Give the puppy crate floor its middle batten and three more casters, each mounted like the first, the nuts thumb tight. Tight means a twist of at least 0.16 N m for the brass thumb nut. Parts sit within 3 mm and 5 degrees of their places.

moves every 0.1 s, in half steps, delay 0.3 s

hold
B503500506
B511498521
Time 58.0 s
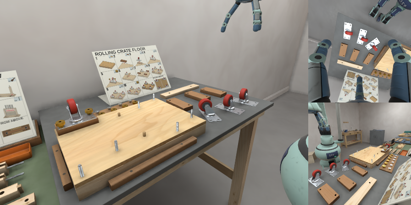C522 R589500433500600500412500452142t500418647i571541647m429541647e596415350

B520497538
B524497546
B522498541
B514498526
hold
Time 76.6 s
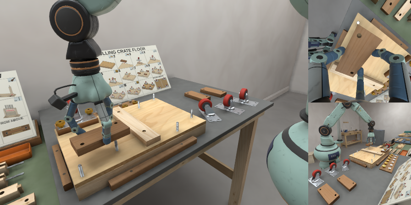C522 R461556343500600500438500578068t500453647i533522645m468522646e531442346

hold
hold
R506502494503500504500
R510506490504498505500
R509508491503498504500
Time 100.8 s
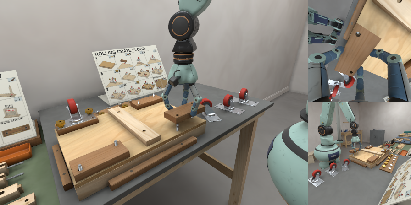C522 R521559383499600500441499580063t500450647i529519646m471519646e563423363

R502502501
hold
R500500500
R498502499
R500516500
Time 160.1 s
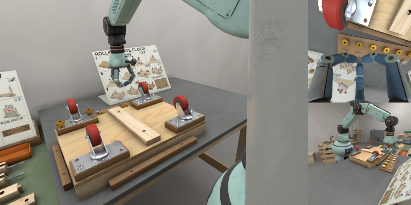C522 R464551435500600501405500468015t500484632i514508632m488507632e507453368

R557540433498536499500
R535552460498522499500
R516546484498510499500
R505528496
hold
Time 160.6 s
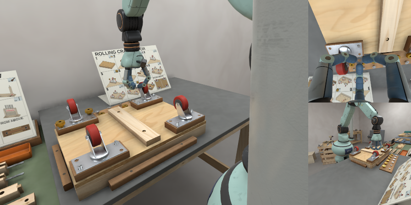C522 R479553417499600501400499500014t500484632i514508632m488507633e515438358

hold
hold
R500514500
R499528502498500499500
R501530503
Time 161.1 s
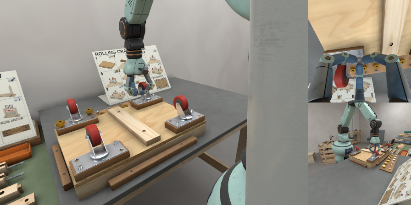C522 R480558416499600500400499503014t500484632i514508632m488507633e515439359

R502524501
R501514498
hold
R500500500
hold
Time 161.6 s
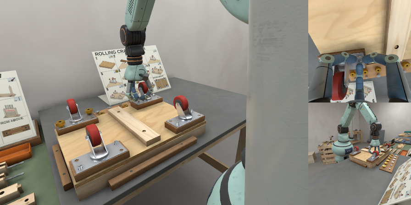C522 R480564416500600499400500503014t500484632i514508632m488507633e513442362

hold
R500504500501500498500
R500508500
R499510502
R499508502
R500506500
Rt500501499i498498499m502499498
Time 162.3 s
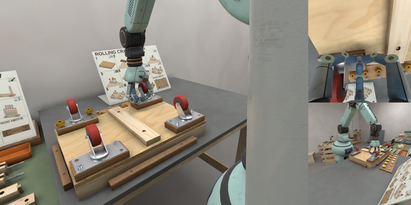C522 R480566416501600500400501503014t500484632i514508632m488507632e512443363

hold
hold
R500504500m501499499
R500506500
R500504500
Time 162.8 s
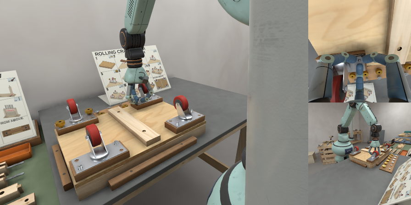C522 R480566416501600500400501503014t500484632i514508632m488507632e512444363

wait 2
Rt500501500i499499500m500499500
Rt500501500i500499500m501500500
Rt500498500i502501500m498501500
Rt500495500i504502500m496502500
Rt500492500i506504500m492505500
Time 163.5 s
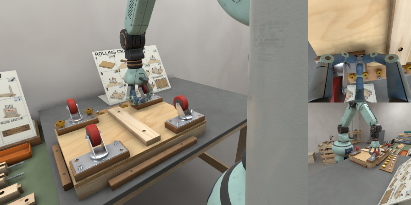C522 R480567416501600500400501503014t500484632i514507632m488507632e512444363

Rt500495500
Rt500497500m495503501
hold
Ri500501500
Rm499500500
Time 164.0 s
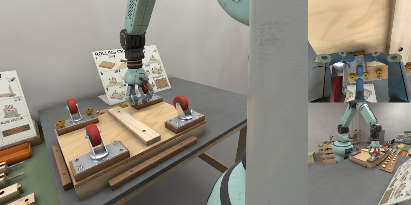C522 R480567416501600500400501503028t500477633i520510632m482511632e512444363

R500490500
R500472500
R490452506
R471436516500498500500
R442448532
R412476550500496500500
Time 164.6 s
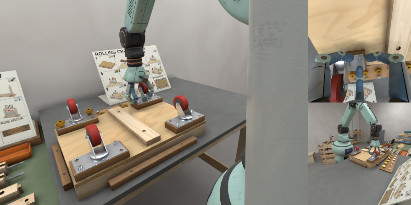C522 R480564416501600500400501503031t500476633i520512633m480512632e513442362

R395510559500494500500
R393536558
R403554552499496502500
R413570546
R434572537501498503500
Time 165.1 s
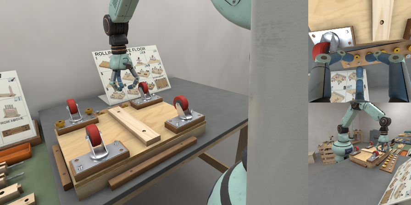C522 R459556428501600500400501500031t500476633i520512633m480512632e502456368

R462564520
R484542509504498502500
R495518504
hold
hold
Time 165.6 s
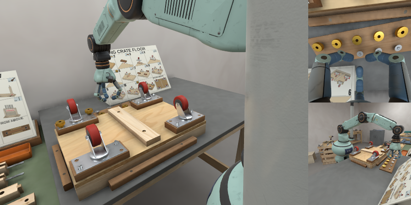C522 R442573437501600499400501497031t500476633i520512633m480512632e493482374

R501518503
R500534504
R499538502499502502500
R499528502
R503518499500500500500
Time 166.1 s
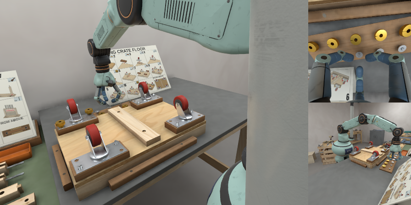C522 R442576438500600500400500497031t500476633i520512633m480512632e492485375

R500506500
hold
hold
Rt500505500i496498500m504497500
hold
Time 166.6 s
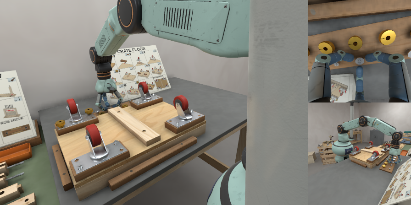C522 R442582438500600500400500497031t500476633i520512633m480512632e492487375

Rt500505500i496497500
Rt500504500i496497500m504498500
Rt500503500i496497500m504498500
Rt500503500i496498500m504498500
Rt500504500i495498500m504498500
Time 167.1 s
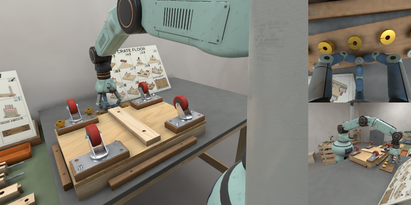C522 R442582438500600500400500497021t500481633i516509633m483509632e492487375

Rt500499500i499500500m501500500
Rt500501498i497498497m503498497
Rt500501498i496498497m504498497
hold
Rm503499498
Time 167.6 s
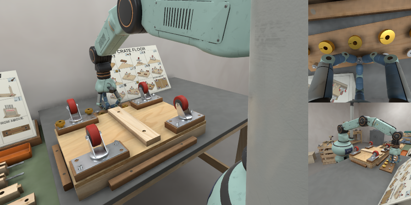C522 R442581438500600500400500497015t500484633i513508633m486508633e492487375

R500500500i497499498
R500492500
R500484500
R500476500
R503470499
R507452495500498500500
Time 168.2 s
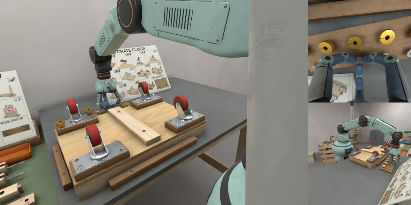C522 R442580438500600500400500497014t500484632i513507632m487507632e492486375

R515428492500496500500
R537410482500492500500
R557404470500488500500
R577412460498484499500
R588428452498480499500
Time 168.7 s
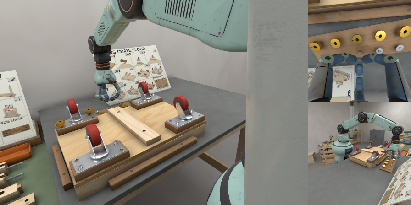C522 R444567437500600500400500495014t500484632i513507632m487507632e496470372

R597440448498478499500
R602452446499478497500
R608462443499476497500
R608474443499476497500
R611482442498476499500
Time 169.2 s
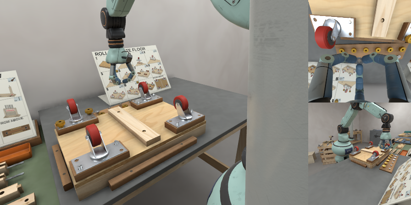C522 R467546424499600500402499478014t500484632i513507632m487507632e513440359

R612490440498476499500
R611498442499476497500
R612508440499474497500t500502499i498498499
R612520440497474496500
R607530445499476497500
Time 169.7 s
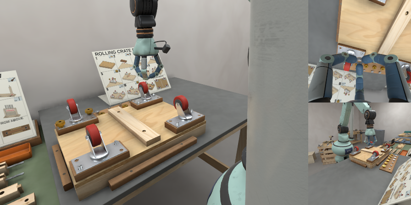C522 R498541408499600501410499457014t500484632i513507632m487507632e529424344

R596548449499480497500
R579560459499482497500i497498498
R551560473498488499500m502499499
R523548487
R507528495501498498500
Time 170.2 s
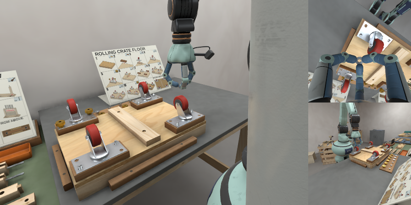C522 R526549393499600500421500438014t500484632i513507633m487507632e537420340

hold
R501500498
hold
R500504500
R500516500
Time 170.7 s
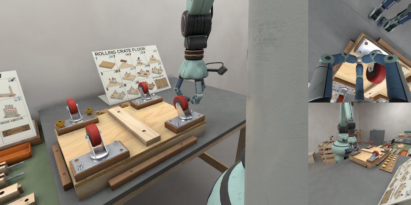C522 R531558390500600500424500435014t500484632i513507633m487507632e537422344

R500528500498500499500
R500530500
R500526500
R500516500
R500506500
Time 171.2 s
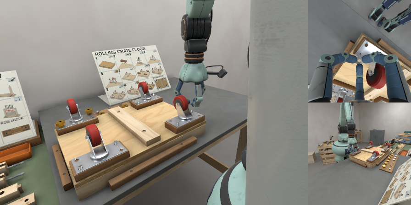C522 R531562390500600499424500435014t500484632i513507633m487507632e536424348

hold
hold
R501502498m501499500
R501506498
R500508500
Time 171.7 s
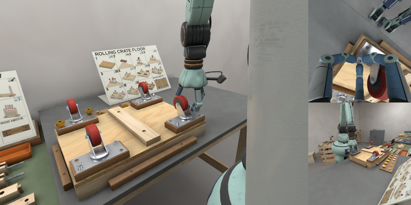C522 R531565390500600500424500435014t500484632i513507633m487507632e535426350

R500508500
R500506500
hold
hold
hold
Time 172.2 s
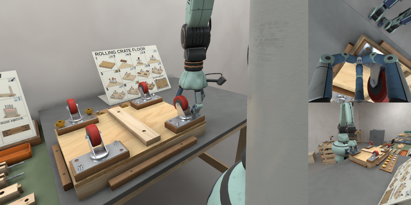C522 R531567390500600500424500435014t500484632i513507632m487507632e535426352

R500502500
R500504500
R500504500
hold
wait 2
Rt500501499i499499499
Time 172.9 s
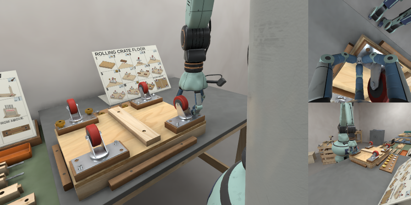C522 R531567390500600500424500435014t500484632i513507632m487507632e535427352

Rt500499500i499500500m501500500
Rt500498500i502501500m498501500
Rt500495500i504502500m496502500
Rt500494500i508504500m492505500
Rt500495500m494504500
Ri504503500
hold
Rt500499501
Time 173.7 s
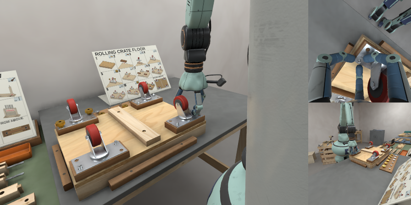C522 R531567390500600500424500435027t500478632i519510632m481511632e535427352

hold
R500490500
R500472500
R496448500
R486424504
R464414512500502500500
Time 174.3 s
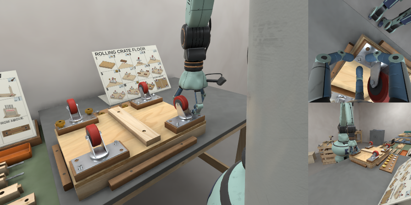C522 R531565390500600500424500435031t500476633i520512632m479512632e535425350

R434416526500504500500
R408434535500504500500
R389460542498504499500
R380484544498506499500
R380502544499506502500
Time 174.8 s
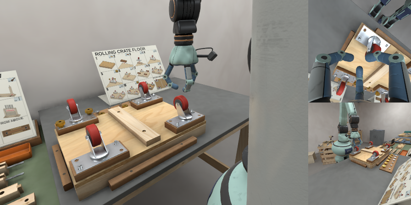C522 R517544395501600501423501437031t500476633i520512632m479512632e535419337

R382514545501506503500
R382524545501506503500
R380532544501504503500
R383538544501504503500
R386544543501506503500
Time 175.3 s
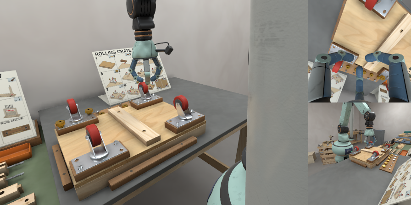C522 R488543406501600500420501441031t500476633i520512632m479512632e524426346

R389548542502506501500
R390554543502504501500
R391560541501504503500
R397566540501504503500
R408568536503504504500
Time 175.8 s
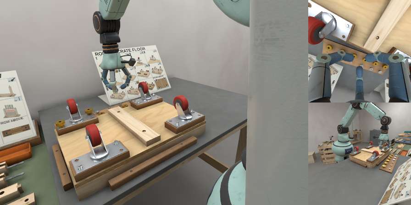C522 R454555419502600500417502445031t500476633i520512632m479512632e501450362

R427566529503504504500
R454558518
R476542510
R491520504
hold
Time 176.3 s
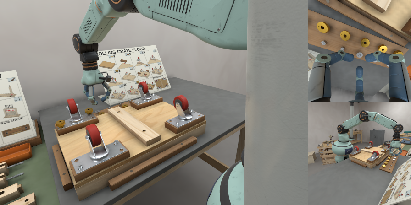C522 R432570427501600500415501447031t500476633i520512632m479512632e489475368

hold
hold
hold
R501518503500502500500
R503534504
R501536503
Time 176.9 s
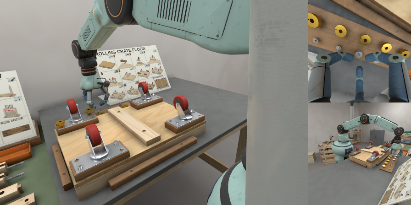C522 R430574428500600500415501447031t500476633i520512632m479512632e487482369

R499526502
R500516500
hold
hold
Rt500506500i496498500m504498500
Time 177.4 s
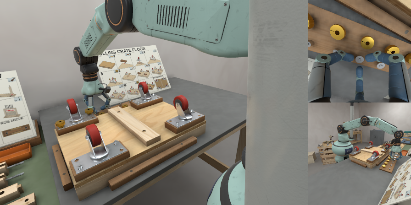C522 R430581428501600500414501448031t500476633i520512632m479512632e486487370

hold
Ri496498500m504498500
Rt500504500i496497500m504498500
Rt500504500i496497500m504498500
Ri496497500m504498500
Rt500504499i496498500m504498500
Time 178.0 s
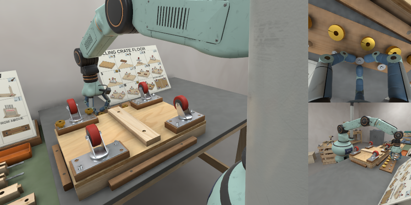C522 R430582428500600500414501448022t500482633i517510632m483510632e486487370

Rt500500499i498499499m501499499
Rt500502498i496498497m504498497
hold
Rt500501499i498499498m503499498
Rm502499499
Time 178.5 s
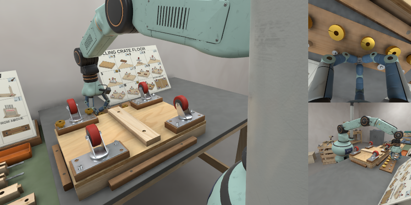C522 R430581428500600500414501448014t500486633i513507633m486508633e486487370

R500500500
R500492500
R500484500i498500499
R500480500
R504476497
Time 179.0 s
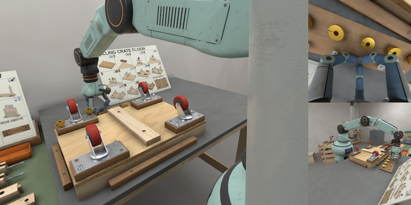C522 R430582428500600500414501448014t500485632i513507632m486508632e486487370

R512462491498502499500
R525448484498504499500
R548440467500510500500
R569438453500514500500
R583442443498516499500
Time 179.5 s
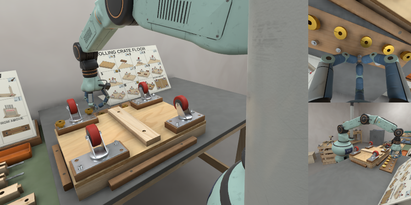C522 R432575427501600500414501449014t500485632i513507632m486508632e488481369

R588450439498516499500i498499499m503499498
R592458436498516499500m503498498
R592464436498518499500
R594470435498518499500i497499499
R595474433498518499500
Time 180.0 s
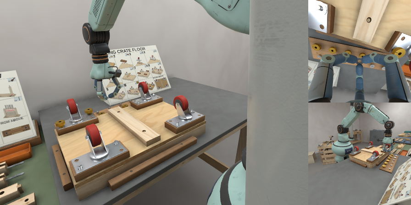C522 R450559414500600500408500460014t500485632i513507632m486508632e500450360

R595478433497518496500
R595480433497518496500
R597486434498520499500
R598490433498520499500
R595496433498518499500
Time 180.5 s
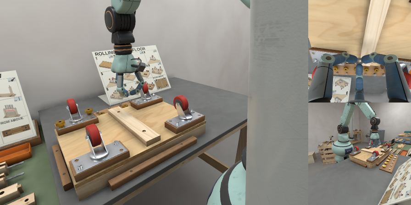C522 R479551394500600500403500478014t500485632i512507632m486507632e519427344

R595504433499518497500
R588516439499518497500
R580528445498516499500
R555536462498510499500
R526534482499504497500
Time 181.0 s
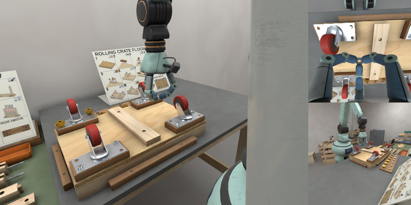C522 R505550376499600500400499496014t500485632i512507632m486507632e533417331

R510522494
hold
hold
R500500500
R500504500
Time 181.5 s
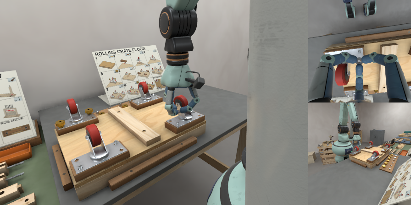C522 R515558369500600500400500502014t500485632i512507632m486507632e533418332

R498516499
R499528497
R501532498
R501528498i498498498m504499497
R501516498
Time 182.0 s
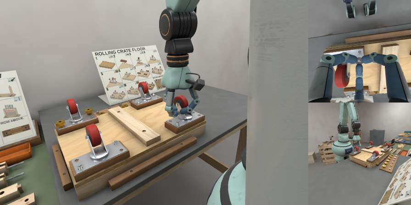C522 R515559368500600500400500502014t500485632i512507632m486507632e532419334

hold
Ri498499499m503499499
Rt500501500
R500502500
R498506499
